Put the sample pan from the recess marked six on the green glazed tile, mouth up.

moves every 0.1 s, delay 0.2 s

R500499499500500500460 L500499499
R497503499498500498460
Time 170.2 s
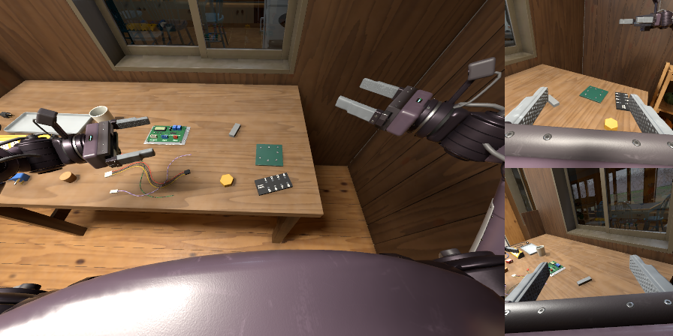C557 R557558335430507571572508569110e608608236 L435583327591511540540502408110e379587222

R493510498495501496460
R488517497491502494460
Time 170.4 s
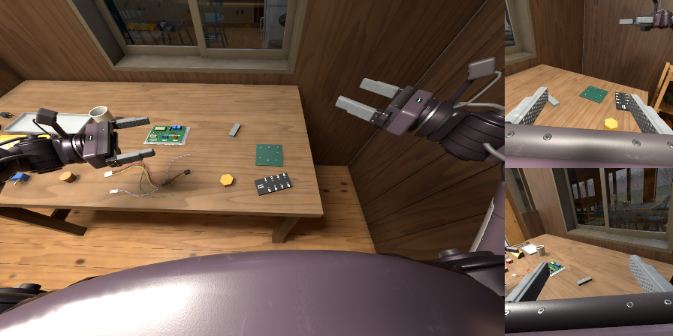C557 R557559336430509571572508569106e608607236 L435583327591511539539502408110e379587222

R484523497489502492460
R481527497488502490460
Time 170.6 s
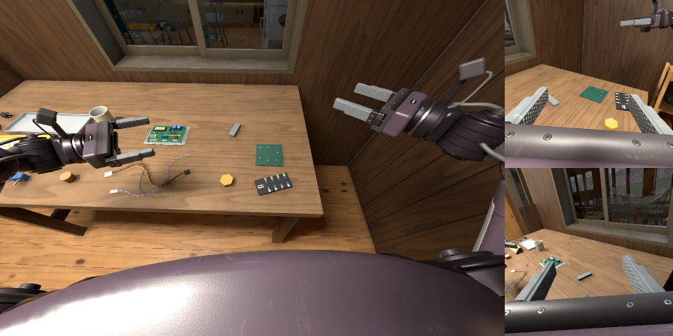C557 R555561335432514572573509568084e609606236 L435583327591511540540502408110e379587222

R481528496487502490460 L501500499
R481527495487502490467
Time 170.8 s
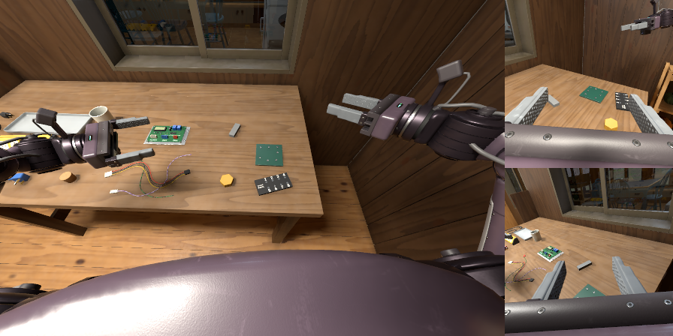C557 R551567335434525571574510566055e612603237 L435583327591511540540502408110e379587222

R481527495487503490500
R482527495487503490500
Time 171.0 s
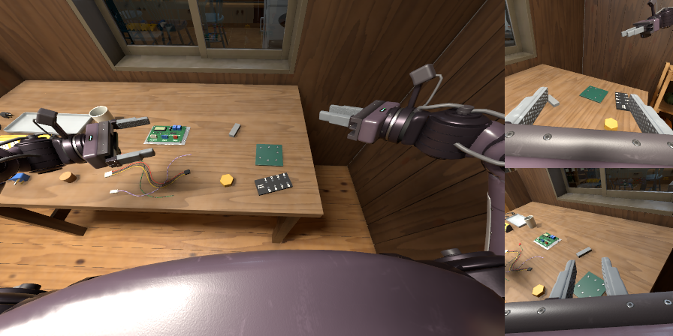C557 R547573334437537569576510564027e616598239 L435583327591512540540502408110e379587222

R483525494487502491500
R486523494488501492500e517445523
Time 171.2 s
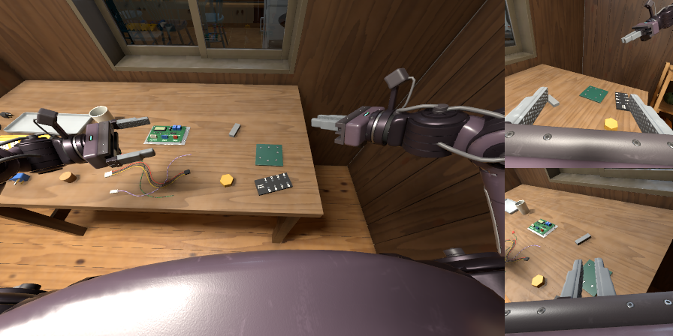C557 R542579334442548566578511561015e621591243 L435583327591511540540502408110e379587222

R490519495490502493500e509461523
R493516496492502494500e499483526
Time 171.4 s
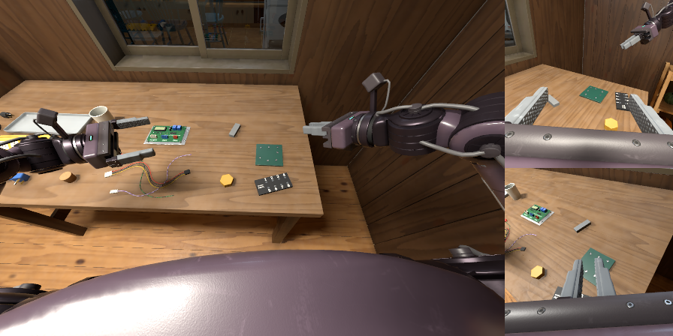C557 R538585333447558561580511559015e626579248 L435583327591511540540502408110e379587222

R493514496493501495500e491503530
R491516495492501494500e484514537
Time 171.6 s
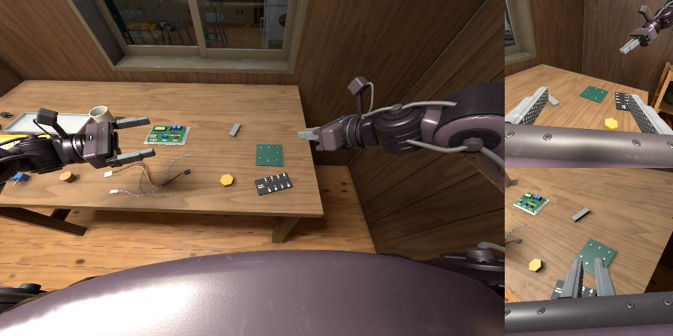C557 R536590332452566557582511556015e628569255 L435583327591511540540502408110e379587222

R489519494490501493500e480513542
R487520493490501492500e481498541
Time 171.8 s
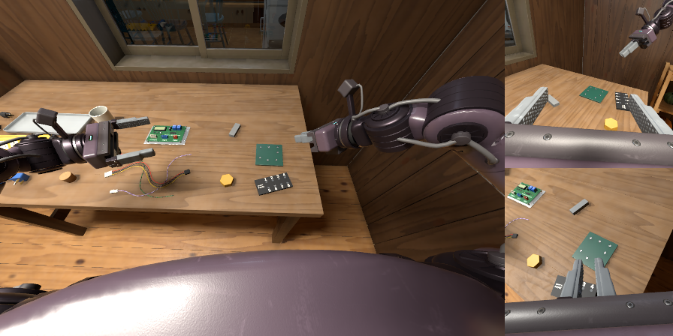C557 R535592331454570555583511555015e627570259 L435583327591511540540502408110e379587222

R487521492489501492500e486481536
R489521491489502492500e487470532
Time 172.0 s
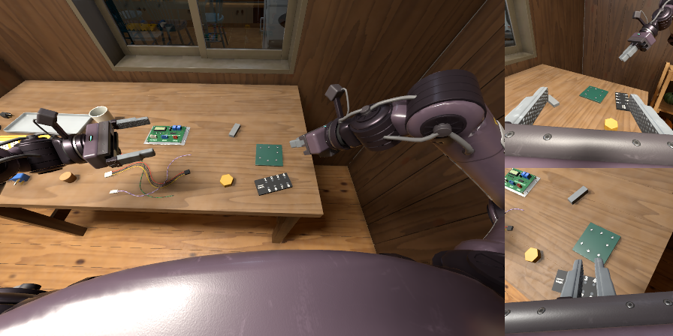C557 R532597330459577549584511554015e623573267 L435583327591512540540502408110e379587222

R490522491489502491500e485469531
R489525489487502490500e478468534
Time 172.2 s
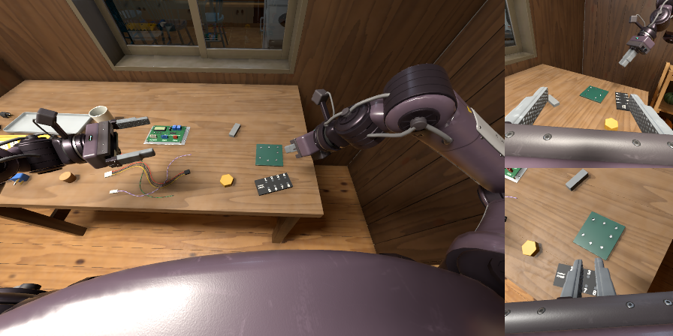C557 R529601329464583543585510552015e620569275 L435583327591512540540502408110e379587222

R488528487486502489500e473468535
R489529486485503489500e469473533 Le499500502
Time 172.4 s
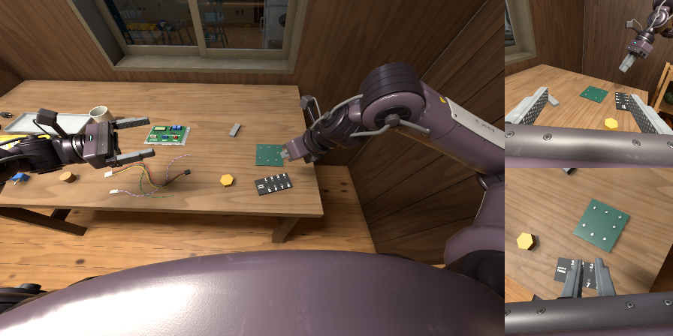C557 R527607327471588536586508550015e617562282 L435583326591511540540502408110e379587222

R491529485485503489500e465478529
R493526485486502489500e465484526
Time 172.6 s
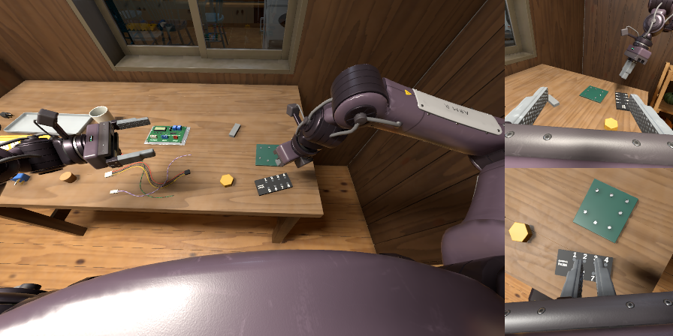C557 R524613324479594527588506547015e611555289 L435583326591511540540502408110e379587222

R495521486487502490500e468486521
R497516488489502492500e471490516
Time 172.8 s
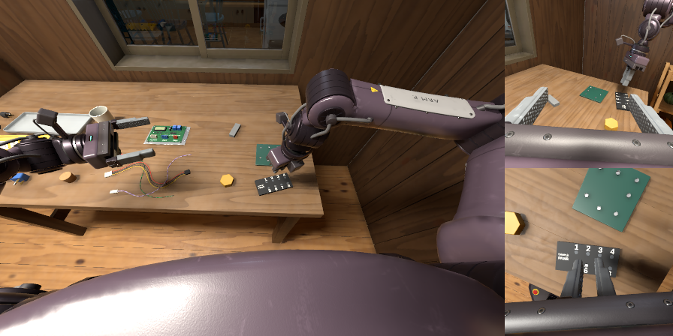C557 R522621320490599514590503544015e600548299 L435583326591511540540502408110e379587222

R499511491491502493500e477492512
R500505495495501496500e485496507
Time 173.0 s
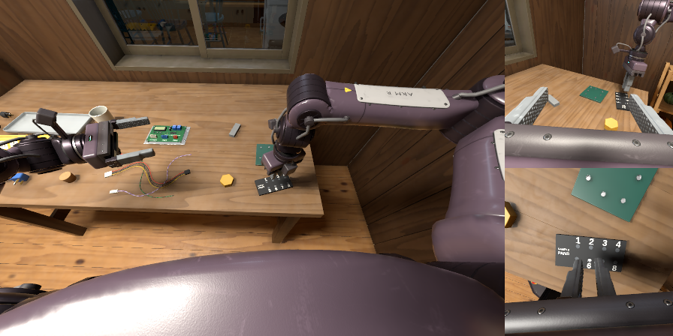C557 R521624318497600505591501542015e594546302 L435583326591511540540502408110e379587222

R500501498498500499500e496497502
Re500498500
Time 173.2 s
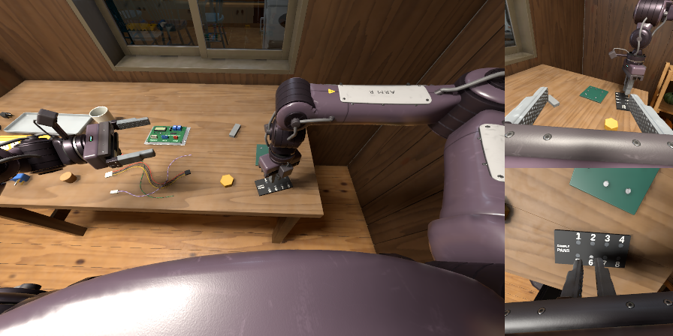C557 R521626317500600501591500541015e592545303 L436584326591511540540502408110e379587221

hold
hold
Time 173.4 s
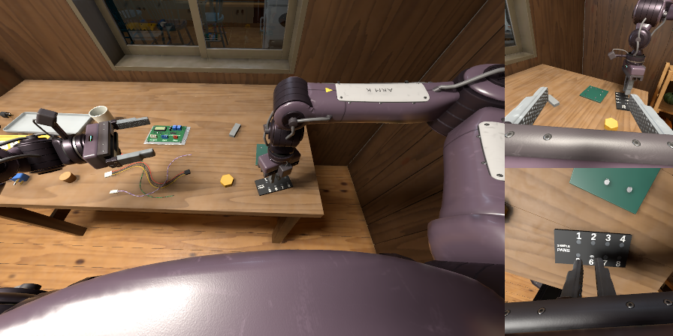C557 R521626317500600500591500541015e591544304 L436583326591511540540502408110e379587221

hold
hold
hold
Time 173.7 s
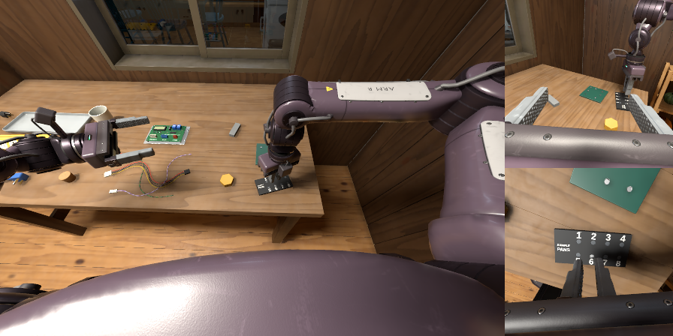C557 R520625317500600500591500542015e591544304 L435583326591511540540502408110e379587222

R501499498
hold
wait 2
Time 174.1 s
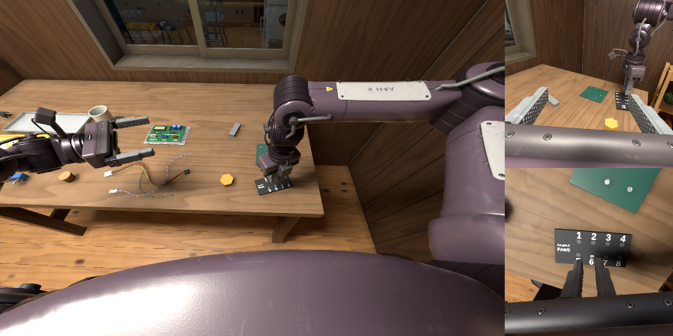C557 R520625317500600500591500542015e591544304 L435583326591511540540502408110e379587222

R503511500e499501501
R505522501e498501501
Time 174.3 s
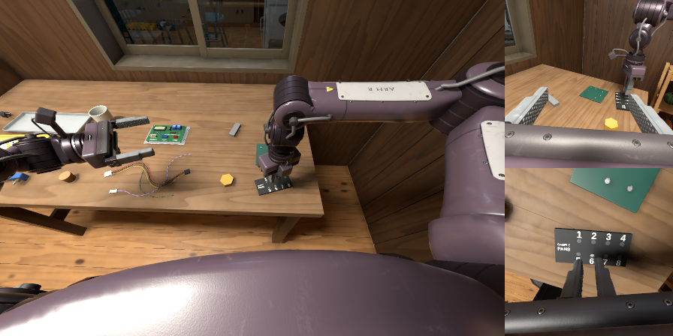C557 R520625317500600500591500542015e591544304 L435583326591511540540502408110e379587222

R504523500e497498501
R503518500e496495501
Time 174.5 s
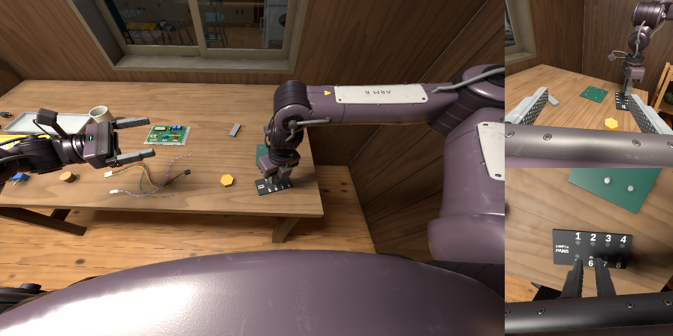C557 R521630317500600500591500542015e591545304 L436584326591511539539502408110e379588222

R502511500e496495501
R501506499e496496501
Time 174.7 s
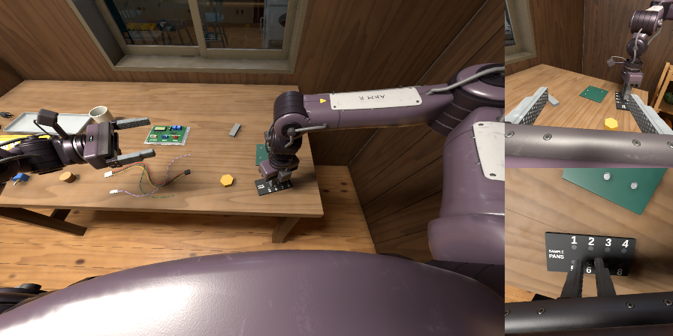C557 R522635317500600500591500542015e590543304 L435583326591511540540502408110e379587221

Re499496500
R501500499
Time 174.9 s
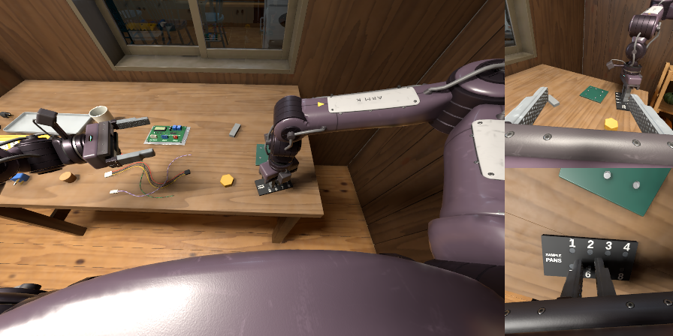C557 R522637317500600500591500542015e589542304 L435583326591511540540502408110e379587222

hold
hold
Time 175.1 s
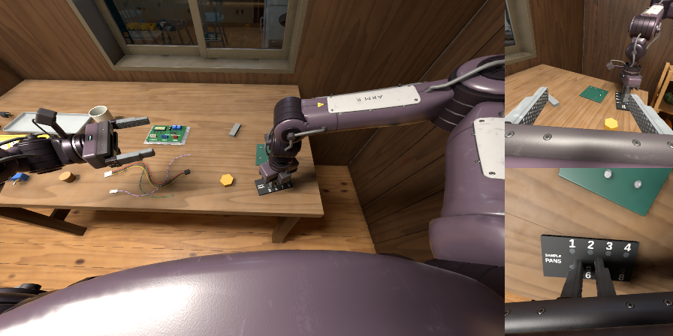C557 R522636317500600500591500542015e589541304 L435583326591511540540502408110e379587222

R501500499500500500492
hold
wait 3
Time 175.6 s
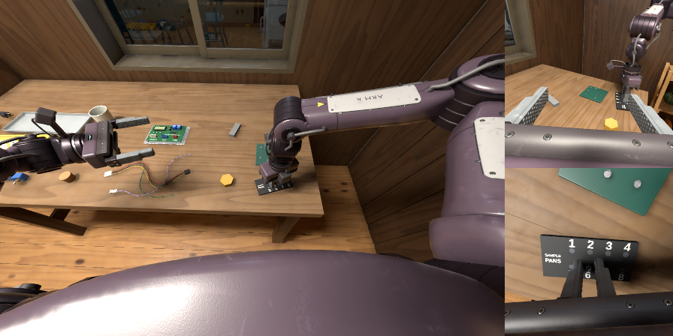C557 R522636317500600500591500542015e589541304 L435583326591511540540502408110e379587222

hold
hold
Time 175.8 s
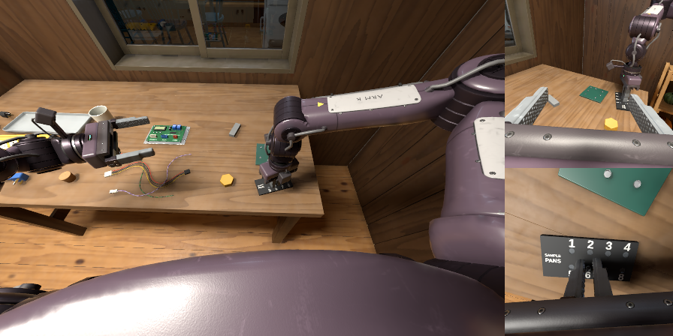C557 R522636317500600500591500542006e589541304 L435583326591511540540502408110e379587222

hold
R501497499
R501493499e500490499
R500487501e498481498
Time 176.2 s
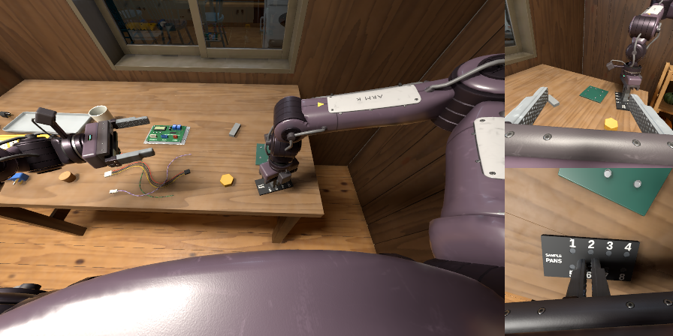C557 R522636317500600500591500542006e589541304 L435583326591511540540502408110e379587222

R500483502e498478497
R501488501e498487498
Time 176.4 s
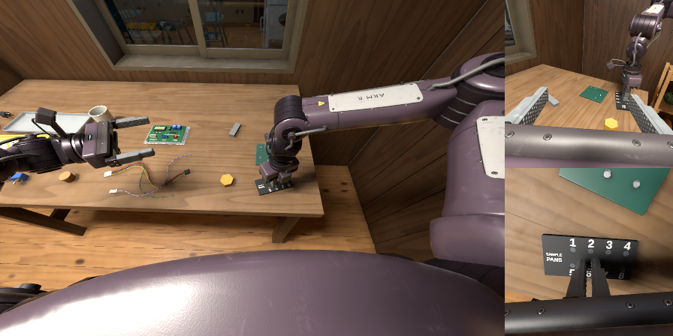C557 R522635317500600500591500542006e589539304 L435583326591511540540502408110e379587222

R501495500e499497500
Re499501501
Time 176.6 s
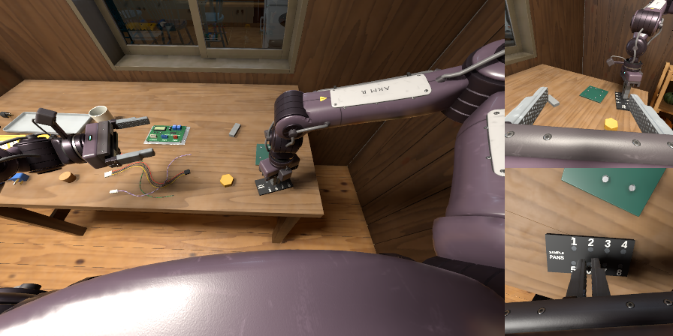C557 R522632318500600500591500542006e589535303 L435583326591511540540502408110e379587222

hold
hold
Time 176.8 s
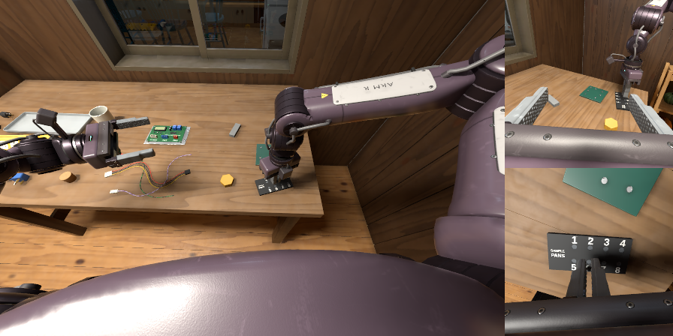C557 R522631318500600500591500542006e589534303 L436583326591511539539502408110e379587222

hold
R499496509
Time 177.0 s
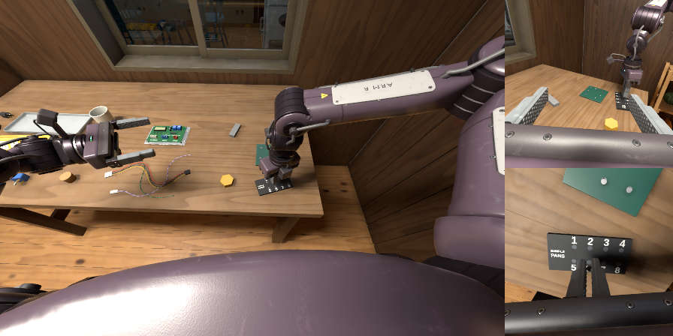C557 R522631318500600500591500542006e588534303 L435583326591511540540502408110e379587222

R498494520
R497493531
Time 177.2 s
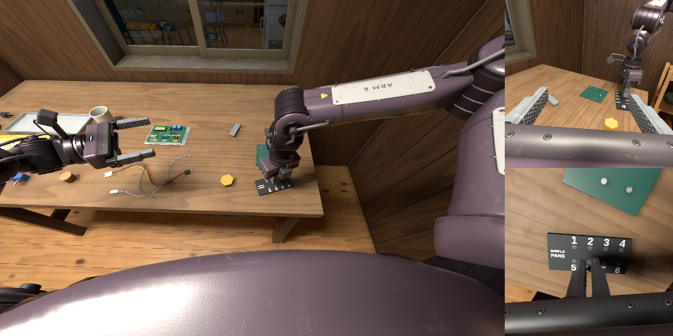C557 R522631318500600500591500542006e588534303 L435583326591511540540502408110e379587222

R496494539
R496497543e482497506
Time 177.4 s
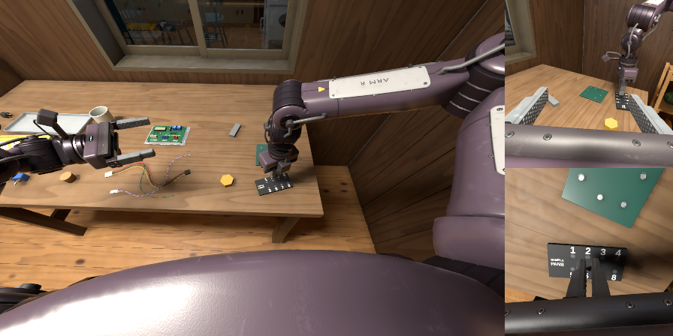C557 R521629324500600500591500542006e587534304 L435583326591511540540502408110e379587222

R496500542
R497501538
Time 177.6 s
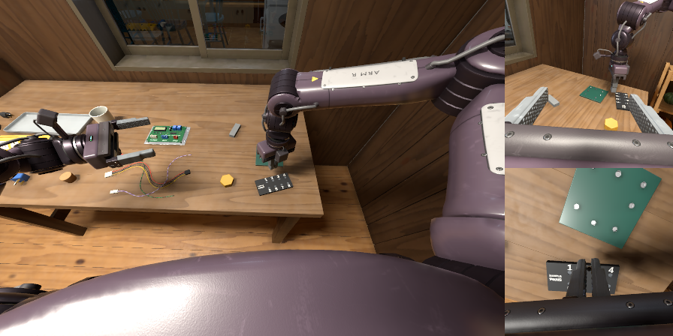C557 R520628333500600499591500542006e584533305 L435583326591511540540502408110e379587222

R497504531501500501500
R498506523
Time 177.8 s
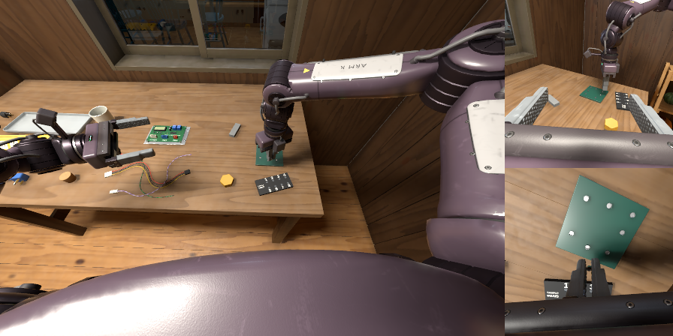C557 R519628343500600499591500542006e579533306 L435583326591511540540502408110e379587221

R499506515
R500503507
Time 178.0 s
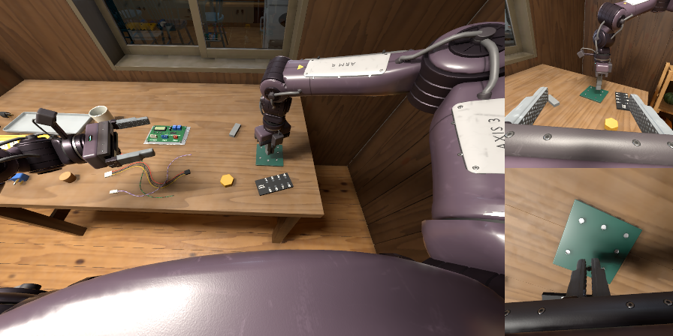C557 R518629349500600500591500542006e576534307 L436583326591511540540502408110e379587221

R501501501
hold
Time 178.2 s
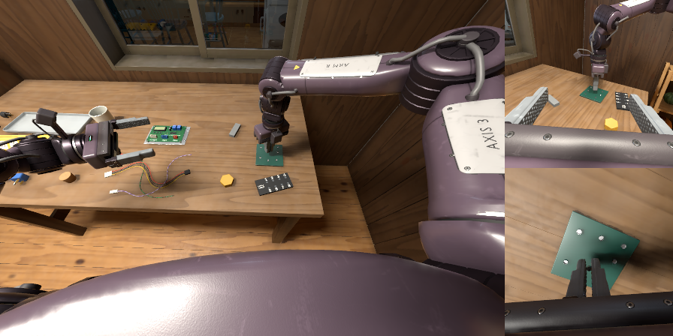C557 R518631352500600500591501542006e573535308 L436583326591511540540502408110e379587221

hold
hold
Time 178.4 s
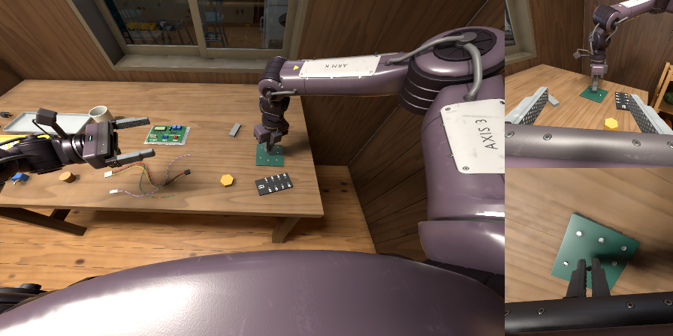C557 R518631352500600500591500542006e573535308 L436583326591511540540502408110e379587221

hold
R502505500
R504511501
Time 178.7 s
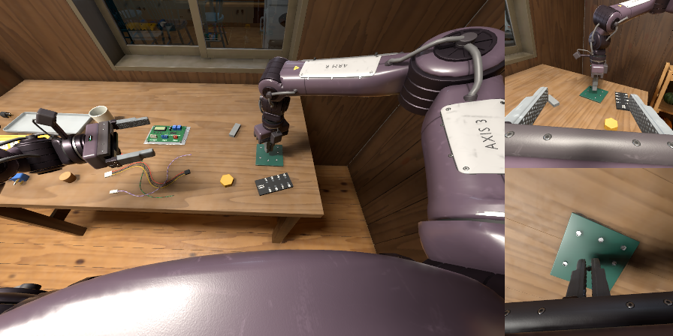C557 R518631352500600500591500542006e573535309 L436583326591511540540502408110e379587221

R504512501
R502508500
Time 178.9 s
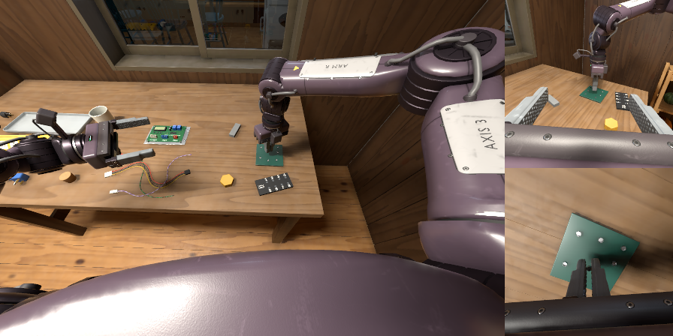C557 R518633352500600500591500542006e573537309 L436583326591511540540502408110e379587221

R501505499
hold
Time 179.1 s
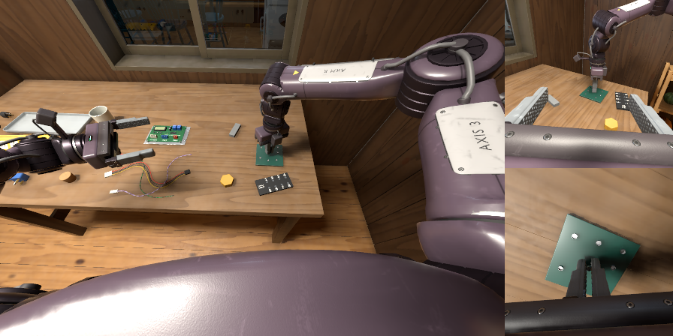C557 R519635353500600500591500541006e573537309 L436583326591511540540502408110e379587221

R501501499
hold
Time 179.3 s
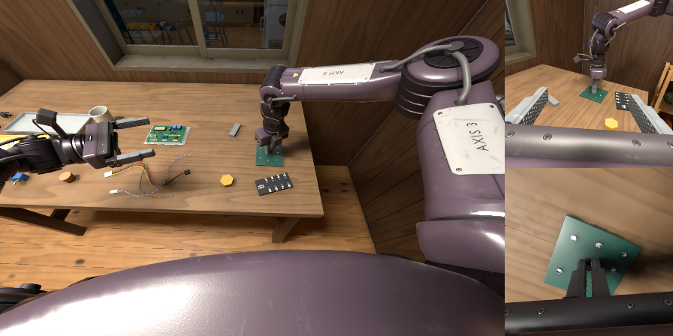C557 R519636353500600500591500542006e573538309 L436583326591511540540502408110e379587221

hold
R501500499500500499509
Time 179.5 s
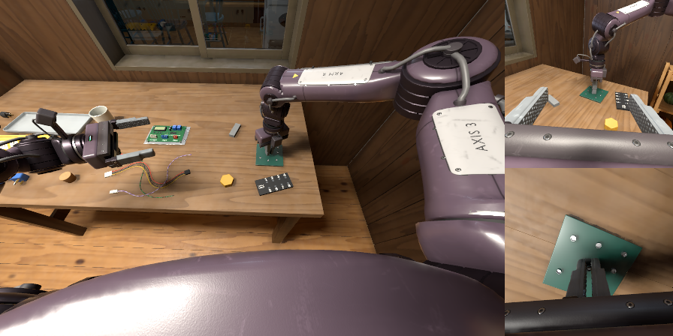C557 R519636353500600500591500542006e573538309 L436583326591511540540502408110e379587221

hold
hold
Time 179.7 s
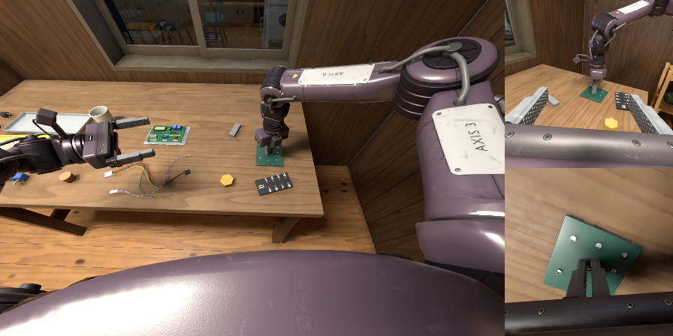C557 R519636353500600500591500542006e573538309 L436583326591511540540502408110e379587221

hold
hold
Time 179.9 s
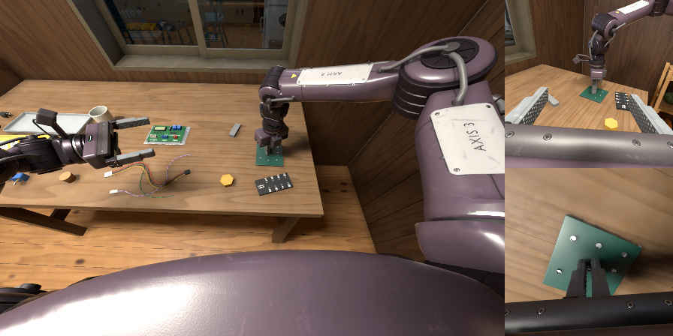C557 R519636353501600500591499542006e572538309 L436583326591511540540502408110e379587221

hold
hold
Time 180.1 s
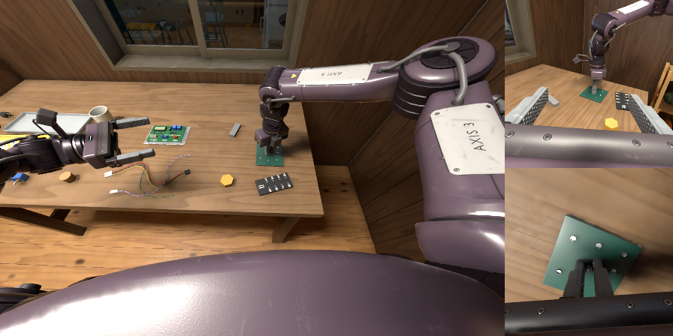C557 R519637353501600500591499542015e572538309 L436583326591511540540502408110e379587221

hold
hold
R501499499
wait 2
R502490498505500503500
R503481496510500505500
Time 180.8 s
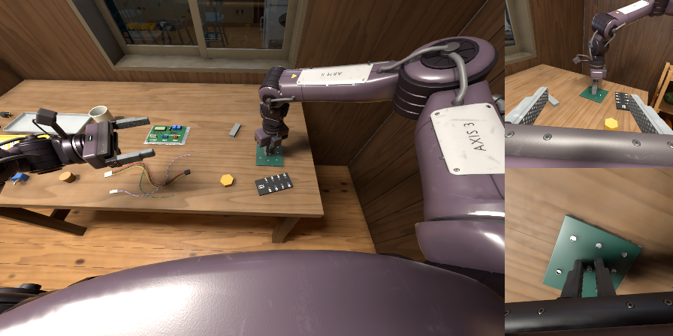C557 R519636353501600500591499542015e572538309 L436583326591511540540502408110e379587221

R505471489513500506500
R507465481515500507500
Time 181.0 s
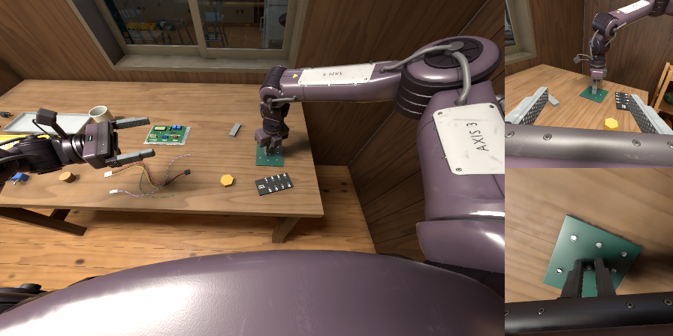C557 R519635352499600503591500542015e575537308 L436583326591511540540502408110e379587221

R508465475516500508500e546485474
R510469471516500508500
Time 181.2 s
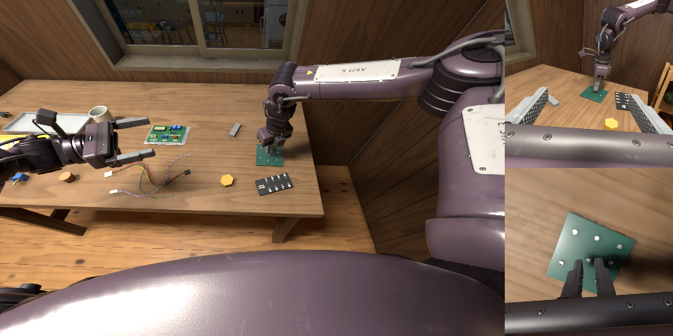C557 R520627350493599516591499542015e589533302 L436583326591511539539502408110e379587221

R511473467516500508500
R511476466515500507500
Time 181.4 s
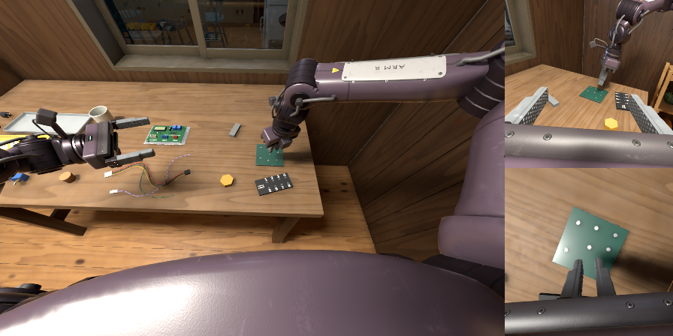C557 R521621346489596525591500541015e593531299 L435583326591511539539502408110e379587221

R510480469514499507500
R508485475512499506500
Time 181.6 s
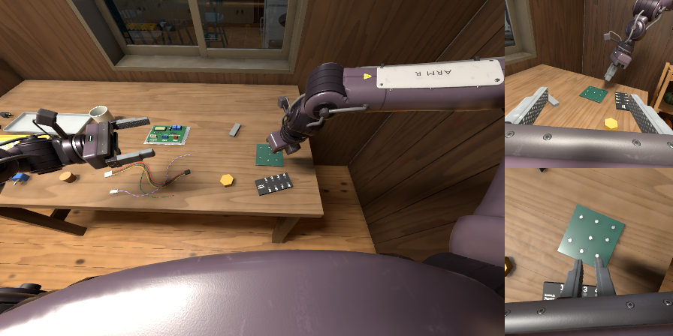C557 R524614337482590540591500541015e607531289 L435583326591511539539502408110e379587222

R505492486507500503500
R502498495
